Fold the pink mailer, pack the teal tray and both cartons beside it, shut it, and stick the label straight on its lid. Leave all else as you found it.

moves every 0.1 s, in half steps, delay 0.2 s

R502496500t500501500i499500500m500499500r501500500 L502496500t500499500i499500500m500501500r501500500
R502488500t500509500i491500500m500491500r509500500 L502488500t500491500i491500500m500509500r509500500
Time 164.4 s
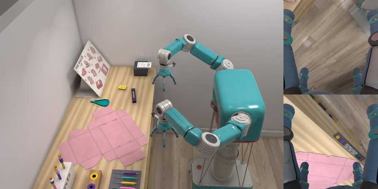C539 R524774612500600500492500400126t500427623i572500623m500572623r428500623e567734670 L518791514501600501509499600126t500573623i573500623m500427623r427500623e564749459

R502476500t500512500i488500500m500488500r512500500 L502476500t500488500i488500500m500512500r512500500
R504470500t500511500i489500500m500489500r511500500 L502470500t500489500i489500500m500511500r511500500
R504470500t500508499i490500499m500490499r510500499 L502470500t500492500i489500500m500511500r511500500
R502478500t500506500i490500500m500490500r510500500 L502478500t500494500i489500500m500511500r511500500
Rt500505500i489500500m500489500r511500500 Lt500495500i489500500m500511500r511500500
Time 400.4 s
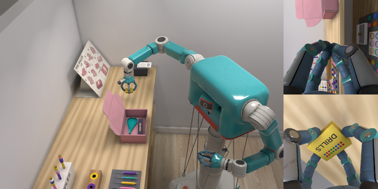C539 R464804634497600494493505600039t500470623i532500623m500523623r467500623e525738676 L564803484418518554552564557000t500505623i509500624m500494623r491500623e669804492

R523480403496478500500
R517486401496478502500t500510496m500489496
R510492400494476503500
R504496399494476503500
R496502400496476502500
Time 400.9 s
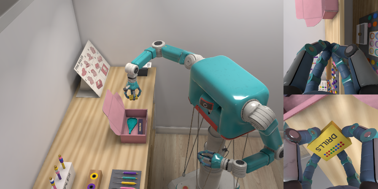C539 R471799608497600491473508596039t500470623i532500623m500523623r467500623e518744670 L564803484418519554552564557000t500505623i509500624m500494623r491500623e669804492

R492506400496476502500
R492508400494476503500
R494508400494476503500
R492506400494476503500
R492506398496476502500
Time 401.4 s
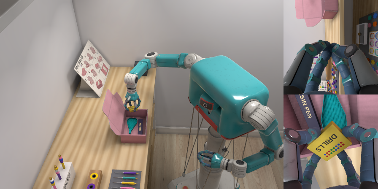C539 R470800579497599485451511586039t500471623i532500623m500523623r467500623e505755651 L564803484418519554552564557000t500505623i509500624m500494623r491500623e669804492

R493506404496478502500
R494504418496480502500
R496502436496484502500
R498500466
hold
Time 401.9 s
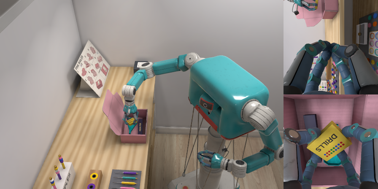C539 R469802553499598482433513573039t500471623i532500623m500523623r467500623e498760629 L564803484418519554552563557000t500505623i509500624m500494623r491500623e669804492

hold
R502498500
hold
R500512502
R502538504
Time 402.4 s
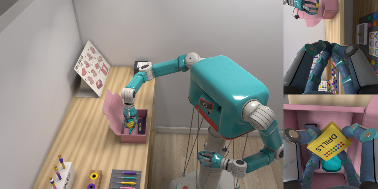C539 R468802548499598481431513571039t500471623i532500623m500523623r467500623e497760625 L564803484418518554552564557000t500505623i509500624m500494623r491500623e669804492

R504556504
R502558502e508520501
R500552502
R500548500
R502536500
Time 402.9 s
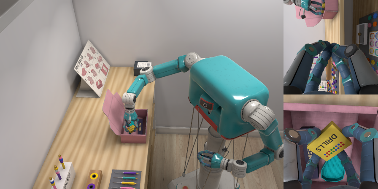C539 R469813549499598481431514571039t500471623i532500623m500523623r467500623e499764625 L564803484418519554552564557000t500505623i509500624m500494623r491500623e669804492

R502516500
hold
hold
hold
R500502502
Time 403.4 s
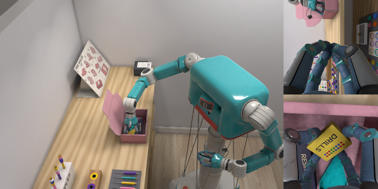C539 R469822549499598481431513571039t500471623i532500623m500523623r467500623e500768625 L564803484418519554552564557000t500505623i509500624m500494623r491500623e669804492

R500506502
R500508500
R500508500
R500496500
hold
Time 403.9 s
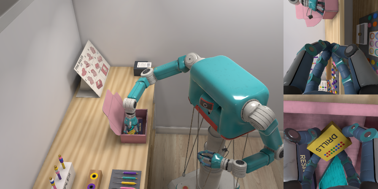C539 R468823549499598480431514571039t500471623i532500623m500523623r468500623e500768625 L564803484418518554552564557000t500505623i509500624m500494623r491500623e669804492

R502494500
hold
hold
hold
R500496500
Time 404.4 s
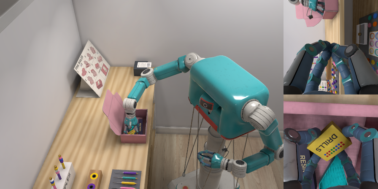C539 R469823549499598481431513571039t500471623i532500623m500523623r468500623e500768625 L564803484418518554552564557000t500505623i509500624m500494623r491500623e669804492

hold
hold
hold
R493494495
R485494490
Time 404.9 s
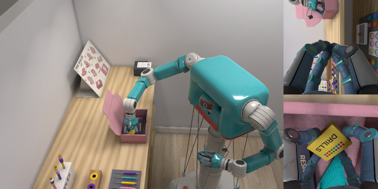C539 R468823549499598481431513571039t500471623i532500623m500523623r468500623e500768625 L564803484418518554552564557000t500505623i509500624m500494623r491500623e669804492

R489494491500498500500
hold
hold
hold
R500500500
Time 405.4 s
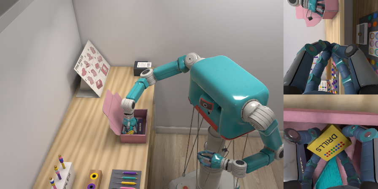C539 R466822547499598481430513571039t500471623i532500623m500523623r468500623e500768622 L564803484418519554552563557000t500505623i509500624m500494623r491500623e669804492

R500504500
R502508502
R502508502
R500508500
R500496500
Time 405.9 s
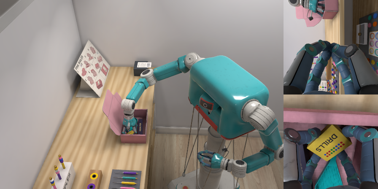C539 R466823547499598481430513571039t500471623i532500623m500523623r468500623e500768622 L564803484418519554552564557000t500505623i509500624m500494623r491500623e669804492

hold
hold
Ri486501495r513501496
R502498502
hold
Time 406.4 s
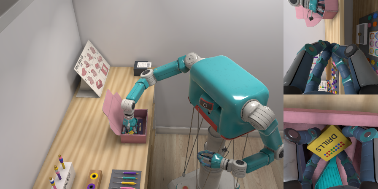C539 R466823547499598481430513571039t500471623i532500623m500523623r468500623e500768622 L564803484418519554552563557000t500505623i509500624m500494623r491500623e669804492

hold
hold
hold
hold
Rt500507498i490501497m500492497r509501498 Lm500507497
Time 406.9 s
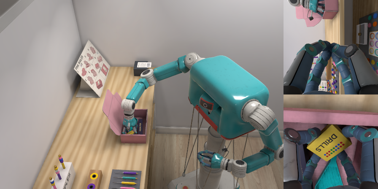C539 R466823547499598481430513571039t500470623i532500623m500523623r468500623e500768622 L564803484418518554552564557000t500505623i509500624m500494623r491500623e669804492

Rt500502499i497500499m500498499r503500499
Rt500499500i501500500m500501500r499500500
Rt500498500i502500500m500502500r498500500
Rt500497500i503500500m500503500r497500500 Lm500506497
Rt500496500i504500500m500505500r496500500
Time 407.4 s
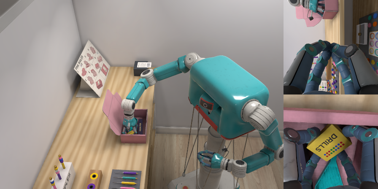C539 R466823547499598481430513571041t500469623i533500623m500524623r466500623e500768622 L564803484418518554552564557000t500506623i509500624m500495623r491500623e669804492

Rt500493500i507500500m500514500r493500500
Ri504500500m500513500r496500500
hold
hold
hold
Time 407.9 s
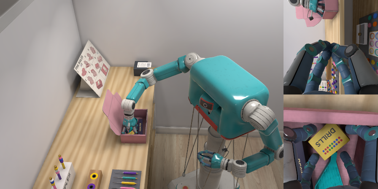C539 R466823547499598481430513571060t500462623i539500623m500535623r460500623e500768622 L564803484418519554552564557000t500506623i509500624m500495623r491500623e669804492

hold
R500494500
R500478500
R500462500 Li494500497
R502454500
R502446500
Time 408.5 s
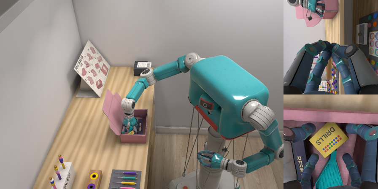C539 R466820547499598481430513571065t500461623i539500623m500539623r460500623e500768622 L564803484418519554552564557000t500506623i509500624m500495623r491500623e669804492

R500432500
R500420500
R502428500
R502446500
R502472502
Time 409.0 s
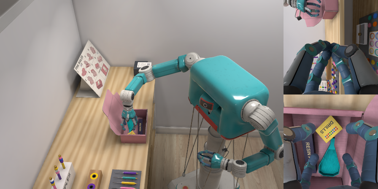C539 R466803547499598480430513570065t500461623i539500623m500539623r460500623e497761623 L564803484418518554552564557000t500506623i509500624m500495623r491500623e669804492

hold
R500496500
hold
R502500502502500500500t500494500i506500500m500505500r495500500
R507508507513502492500t500486500i514500500m500514500r487500500
R512516513522502483500t500479500i521500500m500521500r479500500
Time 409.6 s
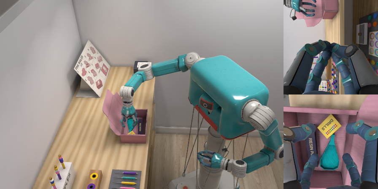C539 R466798547499598481430513571065t500461623i539500623m500539623r460500623e496758623 L564803484418518554552564557000t500506623i509500624m500495623r491500623e669804492

R512520517526502481500t500482500i518500500m500519500r482500500
R512520517528502481500r488500500
R510520513526502481500t500496500i505500500e493488461
R509522509522502485500e494486466
R505528507513500492500e498494482
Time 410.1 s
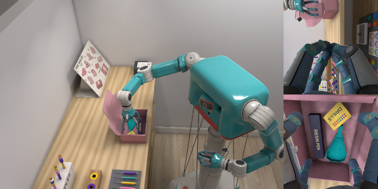C539 R469803551513599500433508574110t500438623i560500623m500561623r439500623e495757616 L564803484418519554552564557000t500506623i509500624m500495623r491500623e669804492

R502534504504500498500e501504494
R500534500
R498534496
R498532496
R498528496
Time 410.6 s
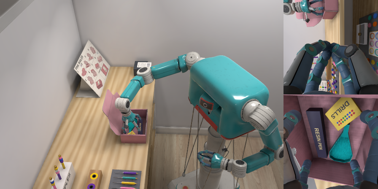C539 R470812553520597510434505575112t500437623i563500623m500563623r437500623e494756611 L564803484418519554552564557000t500506623i509500624m500495623r491500623e669804492

R500516500
R502504500
hold
hold
R500510500
